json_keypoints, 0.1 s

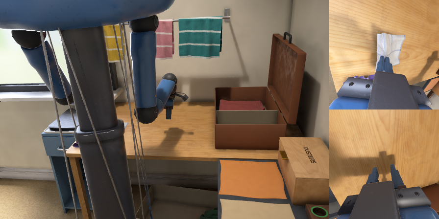R 357 -328 882, 26 4 -96, 94 -25 24, 37. L 550 25 832, -7 -37 -92, -31 -87 38, 3. Base. Camera -1080 -116 1516, 92 -12 -38, -16 -98 -8
{"right": {"points": [325.9, -333.0, 997.9, 330.5, -321.0, 875.3, 383.6, -335.4, 889.0]}, "left": {"points": [559.2, 69.8, 942.9, 546.8, 15.1, 836.2, 553.8, 34.9, 827.6]}, "base": [0.0, 0.0, 0.000]}

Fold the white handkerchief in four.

{"left": {"points": [564.9, 86.6, 929.4, 551.6, 27.5, 825.2, 558.5, 46.8, 815.8]}, "base": [0.0, 0.1, 0.000]}
